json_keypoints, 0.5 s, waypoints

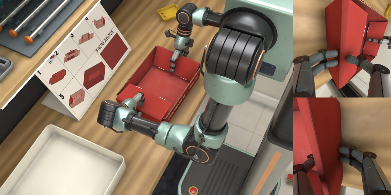R 376 -168 23, 1 26 -97, -4 -96 -26, 42, tips 0 -58 144, 12 1 138, -12 2 138. L 392 138 80, -4 -66 -75, -5 -75 66, 18, tips 0 18 130, 12 -17 131, -12 -17 131. Base. Camera -25 732 1202, 31 -48 -82, -88 -47 -5
{"right": {"points": [374.8, -198.7, 138.8, 377.8, -137.5, 31.0, 375.1, -197.6, 14.8], "thumb": [0.0, -57.7, 144.1], "index": [11.5, 1.5, 137.9], "middle": [-11.5, 1.9, 137.6]}, "left": {"points": [397.3, 216.7, 169.9, 391.4, 123.6, 92.1, 393.3, 152.1, 67.1], "thumb": [0.0, 18.2, 129.7], "index": [11.5, -16.8, 130.9], "middle": [-11.5, -16.8, 130.9]}, "base": [0.0, 0.0, 0.000]}

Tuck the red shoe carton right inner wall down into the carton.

{"right": {"points": [374.9, -199.3, 138.4, 377.8, -139.2, 30.3, 375.3, -197.0, 14.7], "thumb": [0.0, -55.8, 145.0], "index": [11.5, 0.7, 137.7], "middle": [-11.5, 1.3, 136.9]}, "left": {"points": [394.3, 169.4, 170.6, 390.8, 110.1, 64.7, 393.1, 144.8, 51.7], "thumb": [0.0, 17.7, 129.2], "index": [11.5, -16.8, 131.0], "middle": [-11.5, -16.8, 129.9]}}
